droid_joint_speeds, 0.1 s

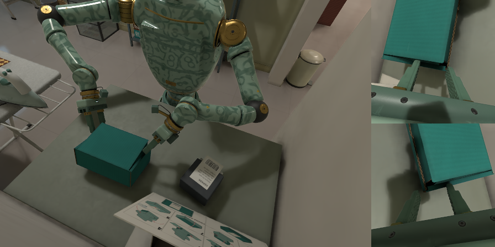R joints 104 49 -116 114 53 -37 5, 559 -134 860, 54 45 -71, 81 -2 59, 50. L joints 57 41 -53 114 70 -75 -17, 559 106 880, 52 -46 -72, -82 -2 -58, 49. Torso joints 250. Base. Camera 879 341 1532, -58 -19 -79, -39 92 6

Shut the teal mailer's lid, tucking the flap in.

[0.00, -0.01, 0.00, -0.01, 0.00, 0.01, -0.01, 0.55, 0.00, -0.01, 0.00, -0.01, 0.00, 0.01, -0.01, 0.55, 0.001, 0.000, 0.000, 0.00]
